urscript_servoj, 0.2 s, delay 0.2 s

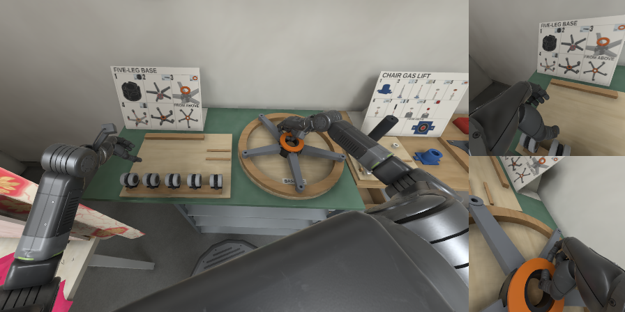R joints 9 58 -13 90 68 -45 -15, 478 -429 74, 12 2 -99, 95 30 12, 7, tips 17 31 106, 19 62 108, 7 45 63, -10 43 56, -22 42 51. L joints 27 32 -22 109 28 -76 60, 526 191 168, 16 -42 -89, -94 -34 -1, 60, tips 15 -9 124, 21 -85 126, 4 -84 125, -12 -85 122, -28 -87 109. Torso joints 348. Base. Head -20 54. Camera 64 -27 650, 55 -20 -81, -34 -94 0
servoj([0.1650, 1.0129, -0.2257, 1.5775, 1.1842, -0.7868, -0.2629]) # right
rq_move(236) # right
set_thumb([0.017, 0.031, 0.106]) # right
set_index([0.019, 0.062, 0.108]) # right
set_middle([0.007, 0.045, 0.063]) # right
set_ring([-0.010, 0.043, 0.056]) # right
set_little([-0.022, 0.042, 0.051]) # right
servoj([0.4734, 0.5573, -0.3912, 1.9106, 0.4831, -1.3258, 1.0487]) # left
rq_move(95) # left
set_thumb([0.015, -0.009, 0.124]) # left
set_index([0.021, -0.085, 0.126]) # left
set_middle([0.004, -0.084, 0.125]) # left
set_ring([-0.012, -0.085, 0.122]) # left
set_little([-0.028, -0.087, 0.109]) # left
set_torso([0.348])
set_base([0.000, 0.000, 0.0000])
set_head([-0.3499, 0.9383])

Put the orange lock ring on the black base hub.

servoj([0.2137, 1.0039, -0.2595, 1.5598, 1.1590, -0.8431, -0.2443]) # right
rq_move(232) # right
set_thumb([0.017, 0.030, 0.106]) # right
set_index([0.018, 0.063, 0.108]) # right
set_middle([0.007, 0.044, 0.063]) # right
servoj([0.4740, 0.5570, -0.3915, 1.9097, 0.4832, -1.3257, 1.0484]) # left
set_thumb([0.016, -0.010, 0.124]) # left
set_middle([0.004, -0.084, 0.126]) # left
set_base([0.000, 0.000, 0.0004])
